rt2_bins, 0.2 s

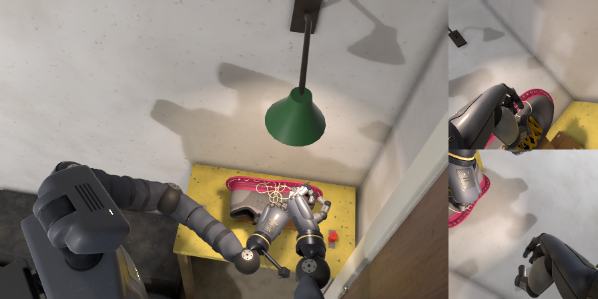R 595 -104 491, 93 34 -12, -35 94 0, 7, tips 17 31 106, 18 63 108, 7 44 74, -10 40 66, -21 39 60. L 602 -19 209, 63 36 -68, -63 -26 -73, 5, tips 17 -33 106, 18 -61 108, 7 -44 74, -10 -40 66, -22 -39 59. Base. Camera 119 -448 1487, 28 47 -83, 87 -50 1

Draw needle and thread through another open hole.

0 128 128 128 128 128 128 237 128 128 128 128 128 128 128 128 128 128 128 128 128 128 128 135 132 121 128 128 128 243 128 128 128 128 128 128 128 128 128 128 128 128 128 128 128 128 128 128
